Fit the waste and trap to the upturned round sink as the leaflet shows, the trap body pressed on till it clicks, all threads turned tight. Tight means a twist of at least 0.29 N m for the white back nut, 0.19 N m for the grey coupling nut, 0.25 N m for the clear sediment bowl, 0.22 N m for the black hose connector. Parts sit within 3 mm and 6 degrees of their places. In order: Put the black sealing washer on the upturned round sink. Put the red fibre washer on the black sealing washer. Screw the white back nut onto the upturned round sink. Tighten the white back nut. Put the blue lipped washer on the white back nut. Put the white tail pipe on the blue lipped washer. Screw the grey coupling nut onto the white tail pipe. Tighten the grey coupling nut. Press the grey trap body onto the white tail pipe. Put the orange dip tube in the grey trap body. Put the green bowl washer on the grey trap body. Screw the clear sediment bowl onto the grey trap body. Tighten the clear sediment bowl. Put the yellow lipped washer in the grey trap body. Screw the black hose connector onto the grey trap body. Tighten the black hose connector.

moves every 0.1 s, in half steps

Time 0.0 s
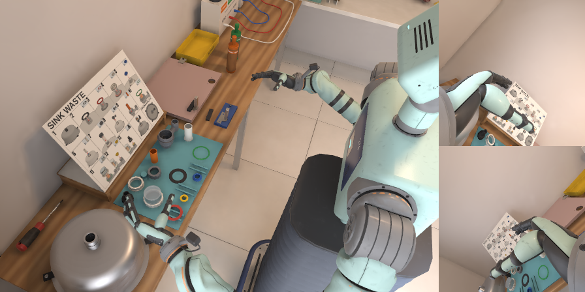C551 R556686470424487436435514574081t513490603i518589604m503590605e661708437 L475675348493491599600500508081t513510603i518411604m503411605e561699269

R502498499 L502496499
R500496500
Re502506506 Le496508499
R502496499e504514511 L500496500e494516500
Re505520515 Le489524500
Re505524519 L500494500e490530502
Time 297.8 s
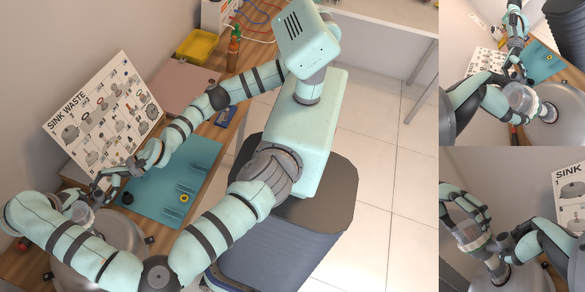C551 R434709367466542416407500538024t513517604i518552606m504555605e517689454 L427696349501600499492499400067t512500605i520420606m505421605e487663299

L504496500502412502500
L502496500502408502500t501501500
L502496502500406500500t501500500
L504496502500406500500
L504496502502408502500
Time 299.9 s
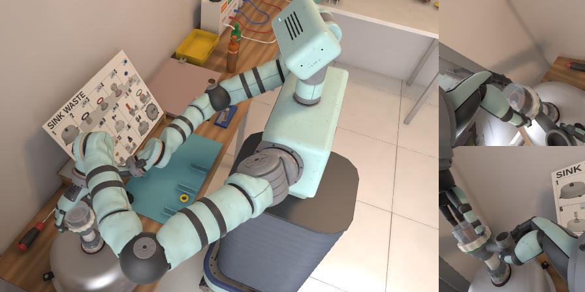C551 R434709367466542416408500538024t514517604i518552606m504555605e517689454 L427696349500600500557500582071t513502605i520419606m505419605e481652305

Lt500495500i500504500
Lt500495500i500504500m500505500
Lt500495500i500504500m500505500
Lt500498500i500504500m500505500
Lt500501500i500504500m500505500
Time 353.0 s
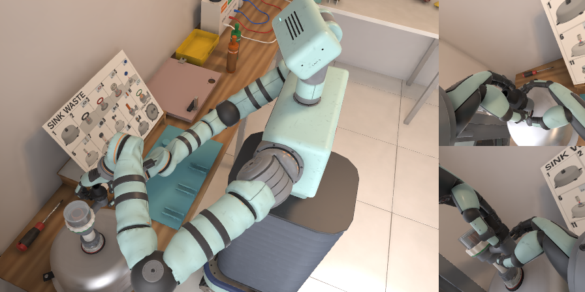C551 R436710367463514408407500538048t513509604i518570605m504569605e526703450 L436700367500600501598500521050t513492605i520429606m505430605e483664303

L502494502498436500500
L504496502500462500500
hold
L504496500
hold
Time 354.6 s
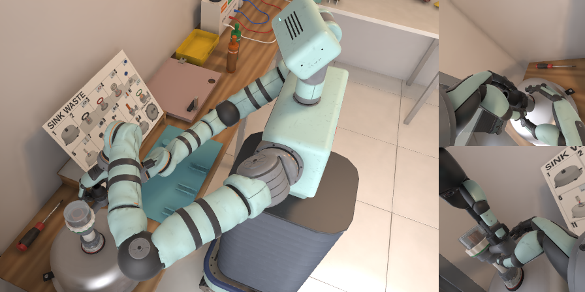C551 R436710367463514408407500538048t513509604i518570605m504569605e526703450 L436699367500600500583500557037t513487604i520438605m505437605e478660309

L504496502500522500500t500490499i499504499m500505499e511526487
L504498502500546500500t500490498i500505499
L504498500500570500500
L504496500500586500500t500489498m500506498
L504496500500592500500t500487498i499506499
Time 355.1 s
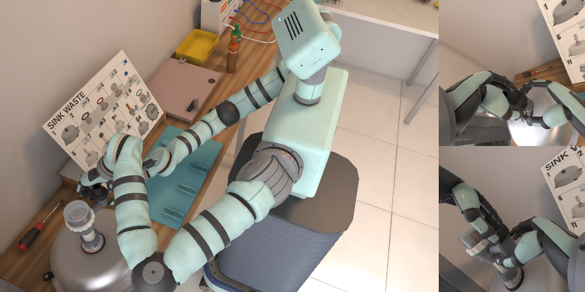C551 R436710367463515408407500538048t513509604i518570605m504569605e526703450 L436699367501600500600499510035t513486604i520438605m505438605e486667300

L504498500500594500500t500486498i499507499m500507498e548528458
L502498502502594502500
L502496502502594500500
L502496500500594500500e510534501
L502498500502594500500
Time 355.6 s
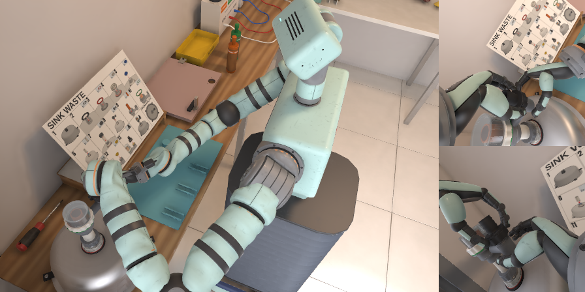C551 R436710367463514408407500538048t513509604i518570605m504569605e526703450 L436699367500600499569499428035t513486604i520438605m505438605e494675294

L502498502502594500500
L502498502500594500500e466522538
L502498502500594498500
L502498502500592498500
L502496502500582500500
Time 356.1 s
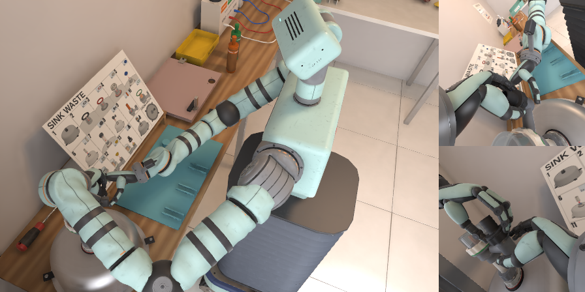C551 R436710367463514408407500538048t513509604i518570605m504569605e526704450 L436700367500600500488500401035t513486604i520438605m505438605e486678303

L502496502500566500500
L504496500500538500500
L504496502500514500500
hold
L504496500
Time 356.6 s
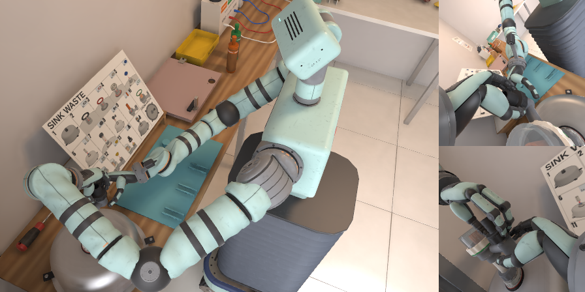C551 R436710367463514408407500538048t513509604i518570605m504569605e526704450 L436700367500600500457500410035t513486604i520438605m505438605e481676308

Lt499490498i500505499m500505499
Lt500496500i500502500m500502500
L504496502498496500500t500501500i500499500m500499500
L504496502498492500500t500501500i500499500m500499500
L502498500500486500500t500502500i500498500m500498500
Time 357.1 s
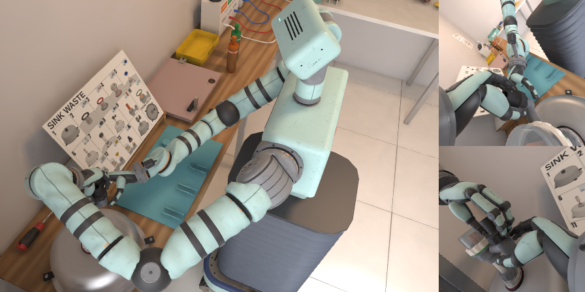C551 R436710367463514408407500538048t513509604i518570605m504569605e526704450 L436700367500600499461500408038t513488605i520437606m505436606e481676308

L502496500502470500500t500502500i500497500m500498500
L504496502500450500500t500505500i500493500m500494500e525516475
L504496502500430500500m500494500
L504496500500418500500t500503500
L504496500500412500500e540496458
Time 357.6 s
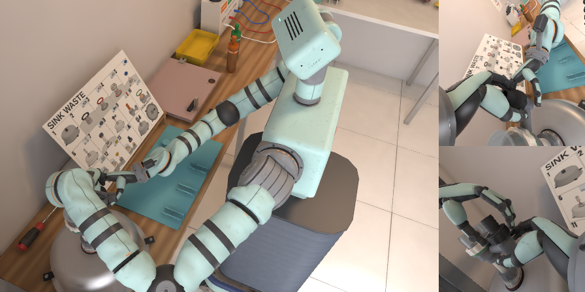C551 R436710367463514408407500538048t513509604i518570605m504569605e526703450 L436700367501600499521499402050t513492605i520430606m505430606e489678300

L504498502500410502500
L502498502500408502500e526478471
L502496502500410502500
L504496502500410500500e498470494
L504496502502410500500
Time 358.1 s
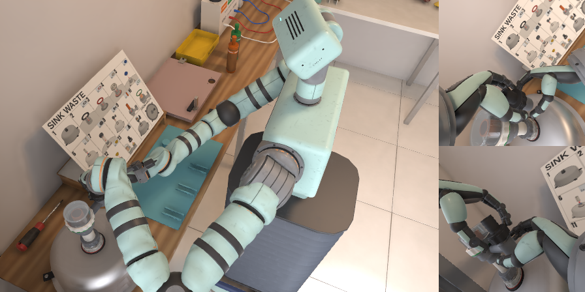C551 R436710367463514408407500538048t513509604i518570605m504569605e526703450 L436700367501600499588499453050t513492605i520430606m505429606e494671293

L502496502502408502500
L502496502500408502500
L502496502500410500500
L502496502500412500500
L502496502498420500500
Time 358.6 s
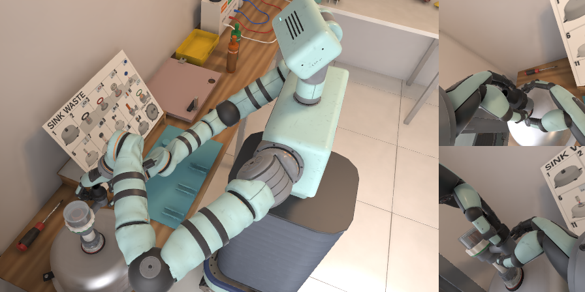C551 R436710367463514408407500538048t513509604i518570605m504569605e526703450 L436700367500600501596500529050t513492605i520430606m505429606e483665303

L502494502498434500500
L504494502498462500500
hold
hold
hold
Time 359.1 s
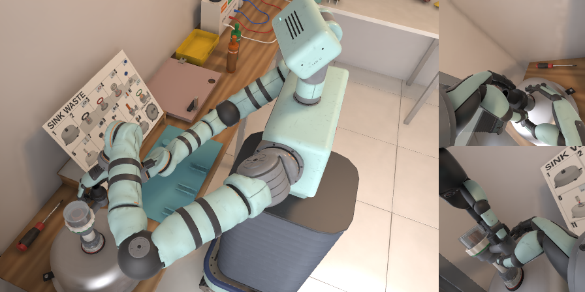C551 R436710367463514408407500538048t513509604i518570605m504569605e526703449 L436700367500600499582500557050t513492605i520430606m505429606e478660309

Lt500497500i500502500m501503500
Lt500494500i500505500m501505500
Lm500505500
Lt499495500i500505500m500506500
Lt499496500i500505500m500506500
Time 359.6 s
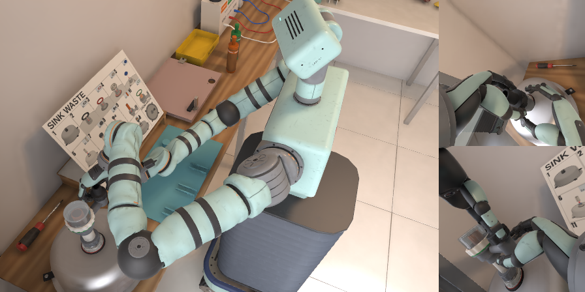C551 R436710367463514408407500538048t513509604i518570605m504569605e526703450 L436700367500600499582500557040t513487605i520435606m505435606e478660309

Lt500496500i500506500m500506500
Lt500499500i500501500m500501500
Lt501494499i499502499m500503498
Lt501488498i499504499m500505498
Lt501486498i499507499m500507498
L504496502500504500500t501487498
L504498502502522500500t501486498i499508499m500508498
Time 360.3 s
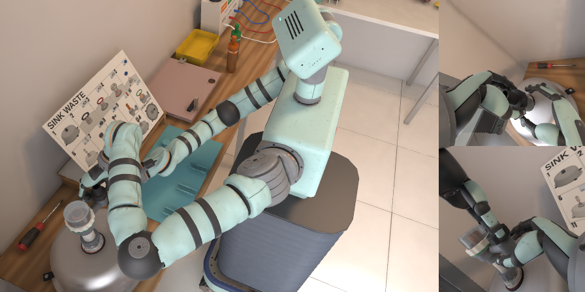C551 R436710367463514408407500538048t513509604i518570605m504569605e526703450 L436700367500600499583500555035t513485605i520437605m506437605e478660309

L504498500502546500500e526540469
L504498500500570500500
L504498500500586500500
L504496502500592500500e553530449
L504498502500594500500
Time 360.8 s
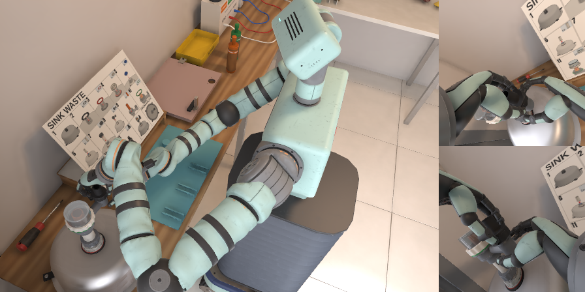C551 R436710367463515408407500538048t513509604i518570605m504569605e526703450 L436700367501600499600499492035t514485605i520437606m505437605e489669298

L504498502502594500500
L504496502502594500500e527530483
L502496500502594502500
L502498502500594502500e495534514
L504498502500594500500
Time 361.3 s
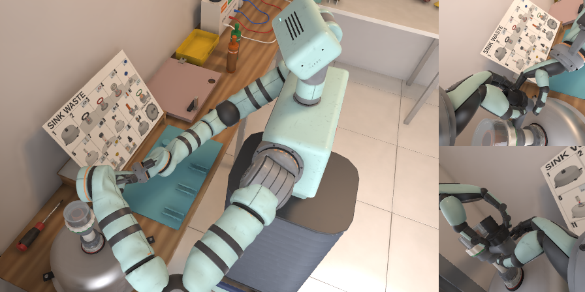C551 R436710367463514408407500538048t513509604i518570605m504569605e526703450 L436700367500600500556500417035t514485605i520437606m505438605e494676295

L502498502500596500500t499486497
L502496502500596500500e458512546
L504496502500592500500
L502498502500582500500
L502496500498566502500
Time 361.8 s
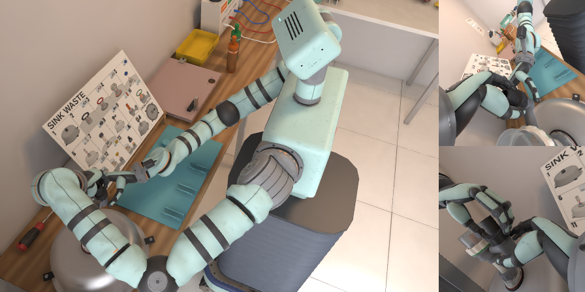C551 R436710367463514408407500538048t513509604i518570605m504569605e526703450 L436700367501600501474501404035t513485605i520437606m506438605e484678306

L504496500498538502500
L504496500498514500500
L504496500
hold
Lt499489498i500505499m500505499
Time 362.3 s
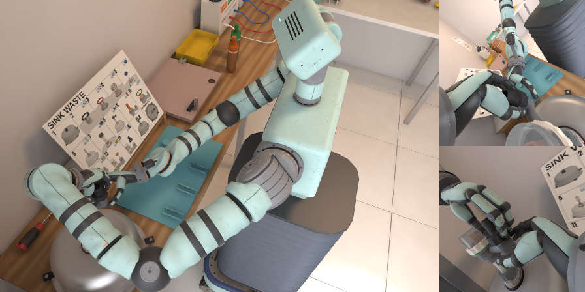C551 R436710367463514408407500538048t513509604i518570605m504569605e526703450 L436700367500600500457500410035t513485604i520437606m506438605e481676308

L502498502500498500500t500496500i500502500m500502500
L502498502500496500500t500501500i500499500m500499500
L504496500500494500500t500501500i500499500m500499500
L504496500500486500500t500502500i500498500m500498500
L502496502500470500500t500502500i500498500m500498500
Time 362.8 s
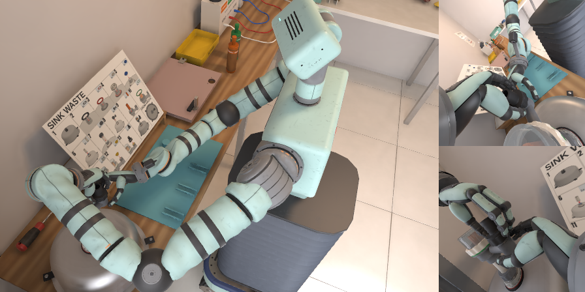C551 R436710367463514408407500538048t513509604i518570605m504569605e526703450 L436700367501600500466500406040t513487605i521435606m506435606e482677307

L502498502500450500500t500506500i499494500m500494500e525516475
L504496500500430502500i499494500
L504496500500416502500t500503500
L504496500500412500500e540496458
L504496502500410500500
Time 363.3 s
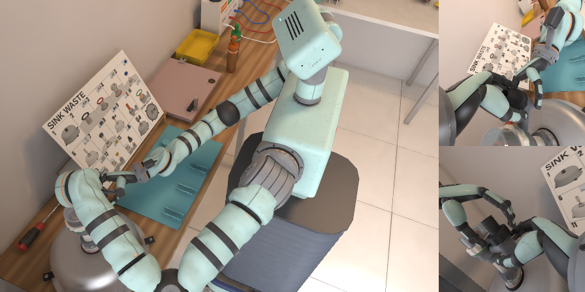C551 R436710367463514408407500538048t513509604i518570605m504569605e526703450 L436700366501600499538499407050t513492605i520429606m506430606e491677297

L504498502500410500500e524474471
L504498502500410502500
L502496502500410502500e496472498
L502494502502410500500
L502496502502408500500
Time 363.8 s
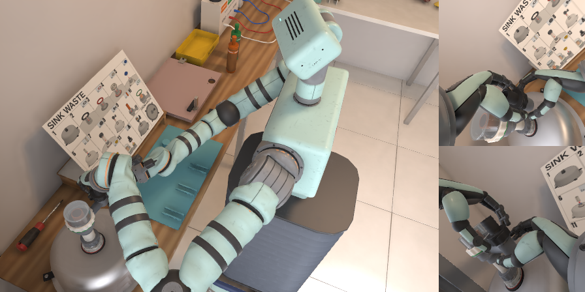C551 R436710367463514408407500538048t513509604i518570605m504569605e526703450 L436700367501600500595499469050t513492605i520429606m506430606e493669294

L504496502500408502500
L504496502500408500500
L502496502500410500500
L502496502498422500500
L502494502498436500500
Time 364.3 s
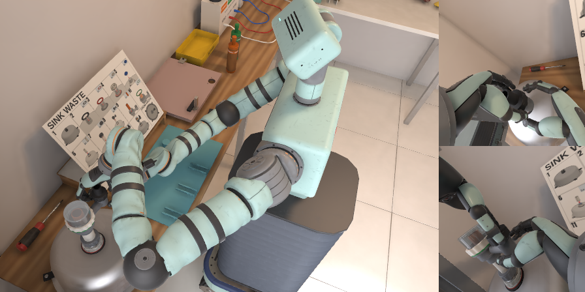C551 R436710367463514408407500538048t513509604i518570605m504569605e526703450 L436700367500600500588500547050t513492605i520429606m506430606e481663306

L502494502498462500500
L504496502
hold
hold
Lt500497500i500502500m500503500
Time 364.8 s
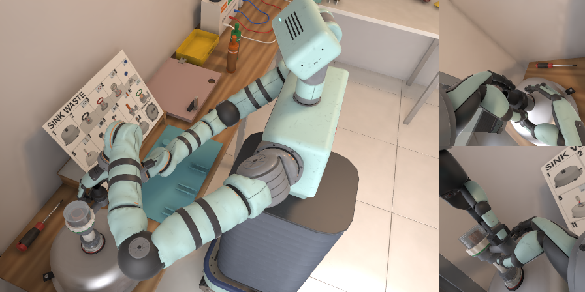C551 R436710367463514408407500538048t513509604i518570605m504569605e526703450 L436700367500600500582500557050t513492605i520429606m506430606e478660309

Lt500495500i500504500m500505500
Lt500495500m500506500
Lt500495500i500504500m500506500
Lt500496500i500505500m500506500
Lt500496500i500505500m500503500
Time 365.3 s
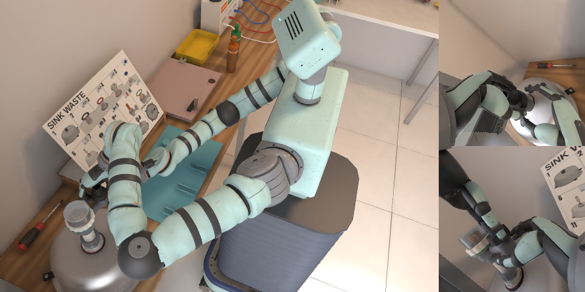C551 R436710367463514408407500538048t513509604i518570605m504569605e526703450 L436700367500600500582500557038t513487605i520435606m506436606e478660309

Lt500501500i500506500m500501500
Li500506500m500500499
Lt500497500i500502500m500503499
Lt500490498i500502499m500506498
L504496502500504500500t501487498i500503499m500506499
L504496502500522500500i500504499e513528483
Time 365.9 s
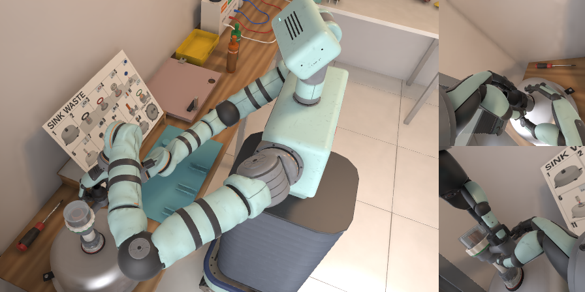C551 R436710367463514408407500538048t513509604i518570605m504569605e526703450 L436700367500600500584500554036t513486604i520438606m506437606e478660309

L504498502500546500500i499506499m500507499
L504498500500570500500t500490499
L504496500502586500500
L504498500502592500500t499488498m499507498
L504498500500594500500t499486498i500506499
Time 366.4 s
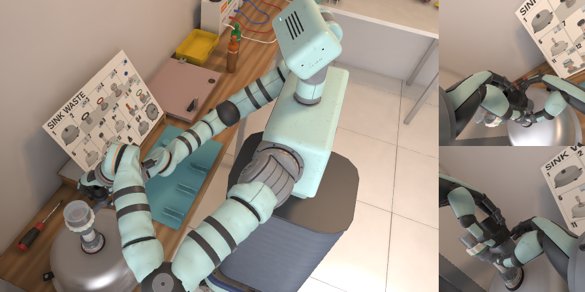C551 R436710367463514408407500538048t513509604i518570605m504569605e526703450 L436700367501600500599499483035t514486605i520439605m505438606e489669298

L502498502500594500500t499484497m500507498e538526470
L502498502502594500500
L502498500502594500500i499506499e512534499
L502496500502594500500
L502498502502594500500
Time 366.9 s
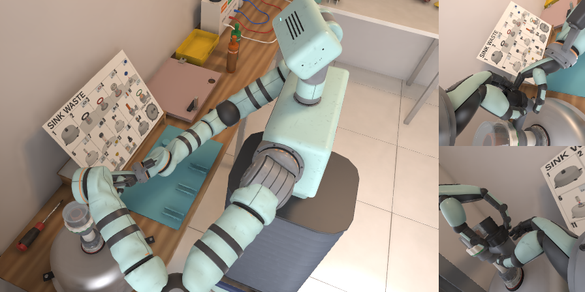C551 R436710367463514408407500538048t513509604i518570605m504569605e526703450 L436700366500600499548499412035t514486605i520438605m506438606e494675294

L502498502500594500500e466524538
L502498502500594498500
L502498502500594498500
L502496502500582500500
L504498502500566500500
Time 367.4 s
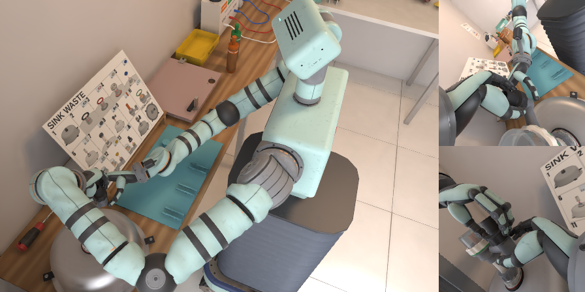C551 R436710367463514408407500538048t513509604i518570605m504569605e526703450 L436700367500600500468500405035t514486605i520438606m506438606e484677305

L504496502500538500500
L504496502498514500500
hold
hold
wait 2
L502496500500498500500t499493499i500504499m500504499
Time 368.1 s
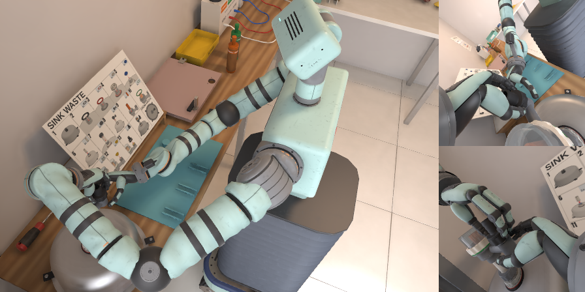C551 R436710367463514408407500538048t513509604i518570605m504569605e526703450 L436700367500600500457500410035t514485605i520438606m506438606e481676308

L502496500500496500500t500499500i500501500m500501500
L504496502500492500500t500501500i500499500m500499500
L504498502500486500500t500501500i500498500m500498500
L502498500500470500500t500502500i500497500m500498500
L502496500500452500500t500503500i500497500m500497500e523514477
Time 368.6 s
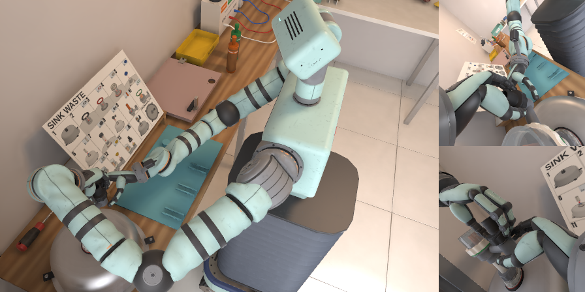C551 R436710367463514408407500538048t513509604i518570605m504569605e526703450 L436700367500600500470500404039t513488605i520436606m506435606e483677306

L504496500500432500500t500506500i500493500m500493500
L504496500500416500500t500504500
L504496502500410500500m500496499e540496458
L504496502502410502500
L504496502500410502500
